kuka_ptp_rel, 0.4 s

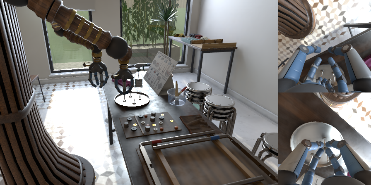R joints 2 58 -98 76 60 -76 -1, 565 171 80, 0 0 -100, 16 99 0, 17, tips 0 -19 178, 18 0 178, 0 18 178, -18 0 178. L joints 85 60 -129 127 42 -82 -18, 397 289 109, 0 0 -100, -26 97 0, 40, tips 0 30 179, 30 0 179, 0 -30 179, -30 0 179. Torso joints 500. Base. Camera 306 -1192 685, 24 88 -40, 97 -26 1

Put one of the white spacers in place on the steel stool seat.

R: PTP_REL {A1 0.01, A2 -0.23, A3 -0.09, A4 -0.29, A5 -0.16, A6 0.25, A7 -0.16}
R: GRIP(2.2)
